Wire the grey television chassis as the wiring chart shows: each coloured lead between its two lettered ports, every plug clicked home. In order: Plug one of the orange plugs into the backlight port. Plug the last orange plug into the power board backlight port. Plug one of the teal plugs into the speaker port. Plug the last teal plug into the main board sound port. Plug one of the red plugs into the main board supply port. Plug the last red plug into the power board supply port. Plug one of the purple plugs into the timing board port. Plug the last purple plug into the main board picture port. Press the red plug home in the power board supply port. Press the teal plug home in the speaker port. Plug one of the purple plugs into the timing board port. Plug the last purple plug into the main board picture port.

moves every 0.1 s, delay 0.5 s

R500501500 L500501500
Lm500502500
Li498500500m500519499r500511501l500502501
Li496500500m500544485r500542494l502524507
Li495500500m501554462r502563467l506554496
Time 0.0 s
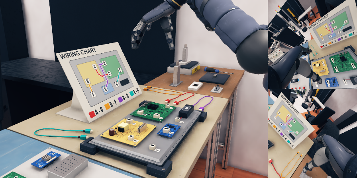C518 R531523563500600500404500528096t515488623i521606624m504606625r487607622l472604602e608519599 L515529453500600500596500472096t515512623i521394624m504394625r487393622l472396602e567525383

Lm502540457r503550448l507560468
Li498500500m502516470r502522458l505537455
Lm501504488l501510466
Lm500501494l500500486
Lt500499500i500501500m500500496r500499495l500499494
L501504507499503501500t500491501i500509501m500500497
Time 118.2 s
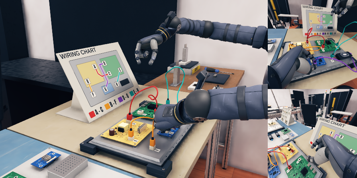C518 R510551494489579440401491506017t515524625i515569626m507543574r490540566l479540559e593527581 L528588428529575560588503453003t515466624i521441626m507455563r490457556l478458551e606537354

hold
hold
hold
hold
hold
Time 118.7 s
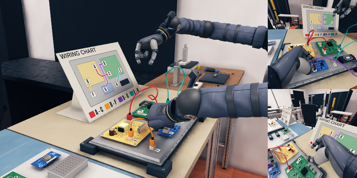C518 R510551493489579440401491506017t515524625i515569626m507543574r490540566l479540559e593527581 L525588430529575560589503454005t514468624i516441626m507455563r490457556l478458551e601537356

hold
hold
hold
hold
hold
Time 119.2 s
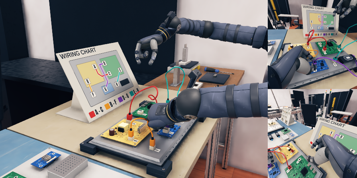C518 R510551493489579440401491506017t515524625i515569626m507543574r490540566l479540559e593527581 L524588430529575560589503454005t514468624i516441626m507455563r490457556l478458551e601537356

L499501501499498496500
L498501502499496492500
L498502502
L499503501
L500504500
L500504500500500499500
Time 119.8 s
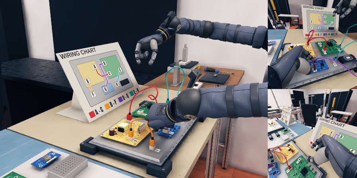C518 R510551494489579440401491506017t515524625i515569626m507543574r490540566l479540559e593527581 L524588430529575560589503454005t514468624i516441626m507455563r490457556l478458551e601537356

L500505500t501486496i502515495
L500506500t502483495i503517494
L500507500t502481494i503520493
L501507500t502479493i503522491
L501507500t502476492i504524490
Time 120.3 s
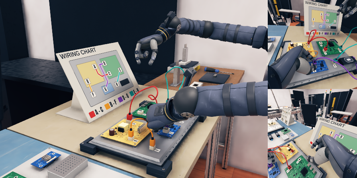C518 R510551494489579440401491506017t515524625i515569626m507543574r490540566l479540559e593527581 L524588431532574560590496457005t515468624i516441626m507455563r490457556l478458551e600537356

Lt502474490i505526488
hold
hold
L501507500500502501500
L502507500501503502500
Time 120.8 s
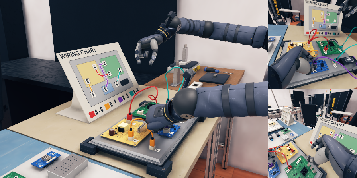C518 R510550494489579440401491506017t515524625i515569626m507543574r490540566l479540559e593527581 L524589431532573560590496457004t516468624i516442626m507455563r490457556l478458551e599537356

L502508500501503502500
L501510500501502501500
L501510500
L501511500
L501513500
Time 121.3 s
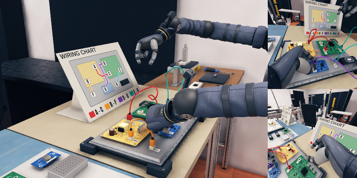C518 R510550494489579440401491506017t515524625i515569626m507543574r490540566l479540559e593527581 L524589431532574560590497456004t516467624i516442626m507455563r490457556l478458551e599537356

L502514500
hold
hold
L502506500
L502502500
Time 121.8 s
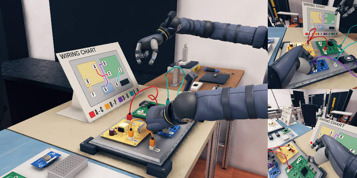C518 R510550494489579440401491506017t515524625i515569626m507543574r490540566l479540559e593527581 L524590431531573561589500454004t517467624i516442626m507455563r490457556l478458551e599538357

L501500500
L501498500
L501500500
L501502500t502477492i504524490
Lt503474490i505526488
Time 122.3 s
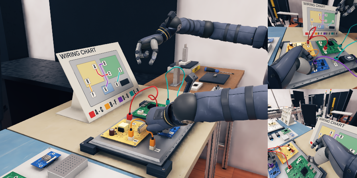C518 R510550494489579440401491506017t515524625i515569626m507543574r490540566l479540559e593527581 L524590431531574560589500454004t517467624i516442626m507455563r489457556l478458551e599538357

Lt502481494i503520492
Lt501487496i501514495
Lt502485495i503516494
R502501501 Lt502484495i503517494
R508502507505500500500 Lt501489497i502511496m500500502r500501502l500501501
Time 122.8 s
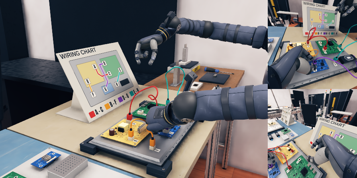C518 R510551494489579440401491506017t515524625i515569626m507543574r490540566l479540559e593527581 L524590431532573560589500454004t515467624i516442626m507455563r489457556l478458551e599538356

R515504514510501499500 Lt500500499i499499498m499500504r500501503l501501503
R522505519514502498500 Lt500507500i499491499m499502508r500502508l501502507
R526507523517502497500 Lt500508500i499490500m500501509r500501505l501501505
R528507523518502497500 Lt500508500i499491500l500501504
R529510521518503497500 Lt500503500i499497500m500500502r500500502l500500504
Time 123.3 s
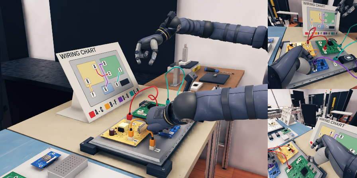C518 R510551494489580440401491506017t515524625i515569626m507543574r490540566l479540559e593527582 L524590431532573560589499454004t515467624i516441626m507455563r490457556l478458551e599538356

R530514515518503497500 Lm500500501l501500504
R532518510518502496500 L499499499i500501500r500500502l501500504
R532521503518502496500 L497489495
R531524497518502496500 L495477490r500501501
R530526493518502496500 L495465485
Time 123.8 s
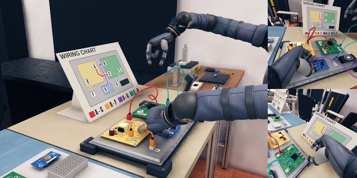C518 R523554506491593465401493507017t515524625i515569626m507543574r490540566l479540559e598519587 L524590431532573560589499454018t515476624i515430625m507456573r490459563l478461558e599538356

R530526491519502496500 L496457483l500500499
R529526490519502496500 L498454483l500500498
R527528489518503496500 L498454483
R524530487517503496500 L495455483
R521532485517502496500 L491455482
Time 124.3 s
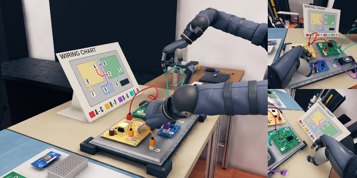C518 R540565510496600498401496510017t515524625i515569626m507543574r490540566l479540559e599512585 L523583428532573560589499454017t515476624i515430625m507457574r490459566l479461562e600537356

R514536482515502496500e482516455 L489456483
R508538479511501497500e482535463 L489458483
R503532482506501498500e486542477 L491466487
R501523487e492534489 L494477492
R500513494e497517496 L498488497
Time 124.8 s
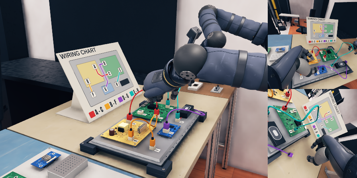C518 R555579506503595531401498514017t515524625i515569626m507543574r490540566l479540559e590509566 L521558418532573560589500454017t515476624i515430625m507457574r490460566l479461560e602535355

Re499506500
hold
L500502500
R500502500
hold
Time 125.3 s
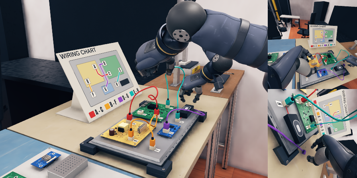C518 R558594497507590544401501516017t515524625i515569626m507543574r490540566l479540559e583525549 L516539411532573560589499454017t515476624i515430625m507457574r490460566l479461560e596533358

hold
hold
R500501500
hold
hold
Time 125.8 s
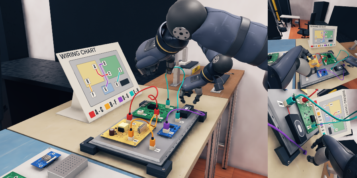C518 R558595497507590544401500516017t515524625i515569626m507543574r490540566l479540559e582527549 L516539411532573560589499454017t515476624i515430625m507457574r490460566l479461560e595532358

R500507501
R501513503e500511506
R501517504499500500500e500522508 Le499497501
R500519504e499526510
R500516503e500520505
R501513501e501515503
Re501508502 Le500500500
hold
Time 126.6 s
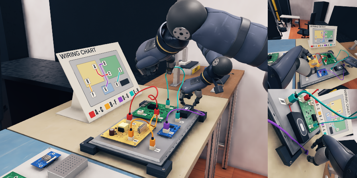C518 R558598498507590543401500515017t515524625i515569626m507543574r490540566l479540559e582529550 L516539411532573560589499454017t515476624i515430625m507457574r490460566l479461560e595533358

hold
Rt500505500i500494500
Rt500506500i500493500
Rt500506500i500492500
Rt500505500i501492500
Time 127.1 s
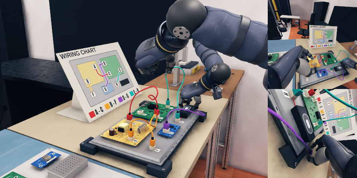C518 R558604498507590543401500516017t515524625i515569626m507543574r490540566l479540559e582540552 L516539411532573560589499454017t515476624i515430625m507457574r490460566l479461560e596531358

Rt500505500i501492500
Rt500504499i501494498
Rt501513495i502486494m500500498r500500498l500500498
Rt502522491i504478490m500500497r500500497
Rt502525490i504476489m500500497r500500497l501500497
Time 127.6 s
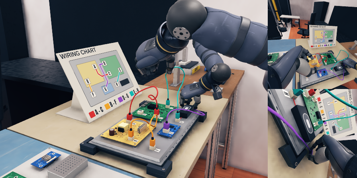C518 R558604498507590543401500515007t515530625i515562626m507543574r490540566l479540559e582540552 L516539411532573560589499454017t515476624i515430625m507457574r490460566l479461560e595532358

Rm500500497r500500497
Ri502476489m500500497r500500497l501501498
Rt504523492m500500497r500500497l500500498
Rm500500497r500500497l500500498
R500500500
